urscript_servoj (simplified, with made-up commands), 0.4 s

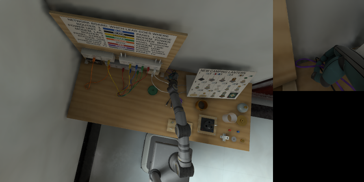R joints -15 64 1 53 126 -24 -62, 742 153 51, 44 40 -80, 68 -74 0, 0, tips 15 32 90, 16 42 91, 5 37 54. Torso joints 504. Base. Camera 292 380 1356, 19 2 -98, 19 -98 1
servoj([-0.2695, 1.1233, 0.0156, 0.9283, 2.2012, -0.4256, -1.0783])
rq_move(255)
set_thumb([0.015, 0.032, 0.090])
set_index([0.016, 0.042, 0.091])
set_middle([0.005, 0.037, 0.054])
set_torso([0.504])
set_base([0.000, 0.000, 0.0000])

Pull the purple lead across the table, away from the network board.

servoj([-0.1759, 0.8448, 0.1236, 1.0766, 2.2820, -0.4769, -1.2245])
set_thumb([0.016, 0.046, 0.082])
set_index([0.019, 0.028, 0.080])
set_middle([0.005, 0.038, 0.053])
set_torso([0.506])
